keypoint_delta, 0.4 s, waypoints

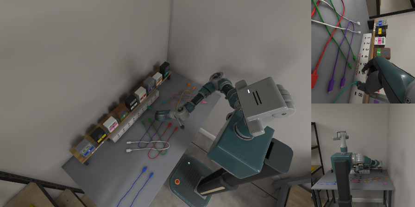R 27 1018 564, -30 73 62, -91 -2 -42, 19, tips 15 24 124, 15 71 125, 7 44 74, -10 40 66, -22 39 60. Base. Camera 1119, 0 83 55, 100 0 0

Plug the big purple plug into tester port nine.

R444522520594499496597499539t501500500i500499500m500500500r500500499l500500500 B501499500
